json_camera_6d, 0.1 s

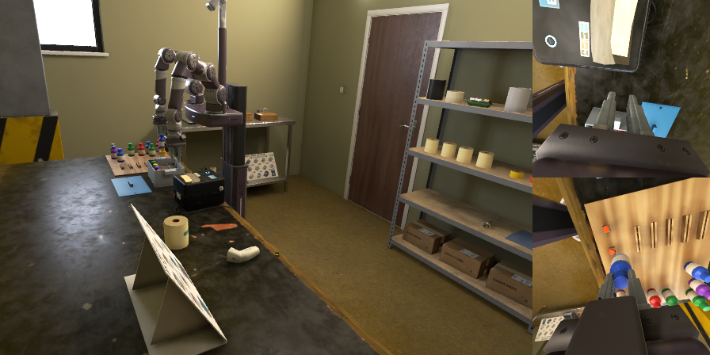R -677 -276 2312, -5 94 34, -88 13 -47, 25. L -458 -89 1805, -4 94 33, -88 12 -47, 22. Base. Camera 1622, 5 -94 -33
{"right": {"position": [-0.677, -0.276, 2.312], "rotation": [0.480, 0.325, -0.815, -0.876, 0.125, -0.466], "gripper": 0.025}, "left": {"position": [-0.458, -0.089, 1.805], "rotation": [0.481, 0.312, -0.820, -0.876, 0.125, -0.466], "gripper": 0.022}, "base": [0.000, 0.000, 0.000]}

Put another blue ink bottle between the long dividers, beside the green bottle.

{"right": {"position": [-0.661, -0.255, 2.260], "rotation": [0.481, 0.313, -0.819, -0.876, 0.125, -0.466], "gripper": 0.000}, "left": {"position": [-0.458, -0.089, 1.804], "rotation": [0.481, 0.312, -0.819, -0.876, 0.125, -0.466], "gripper": 0.022}, "base": [0.000, 0.000, 0.000]}
